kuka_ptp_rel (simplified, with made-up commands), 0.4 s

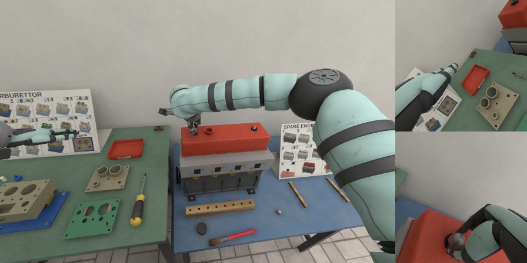R joints 109 34 -98 81 101 -93 131, 590 -60 1043, 1 0 -100, 87 -49 1, 9, tips 12 25 104, 13 54 105, 6 37 53. L joints 43 99 -24 124 106 -74 55, 437 325 1107, -1 0 -100, -98 21 1, 25, tips 46 -87 63, 22 -120 81, 4 -129 86. Torso joints 275. Base. Head -7 34. Camera 131 -10 1413, 77 -11 -63, -13 -99 1

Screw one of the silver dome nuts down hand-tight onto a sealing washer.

R: PTP_REL {A1 -0.05, A2 0.09, A3 0.03, A4 0.05, A5 -0.05, A6 0.04, A7 -0.04}
R: GRIP(12.5)
R: SET_thumb({thumb_x -0.9, thumb_y -6.0, thumb_z 0.7})
R: SET_index({index_x -0.5, index_y 4.7, index_z 0.8})
R: SET_middle({middle_x 0.0, middle_y -1.1, middle_z 1.1})
L: PTP_REL {A1 0.20, A2 -0.17, A3 -0.08, A4 0.03, A5 -0.03, A6 -0.26, A7 0.20}
L: GRIP(24.4)
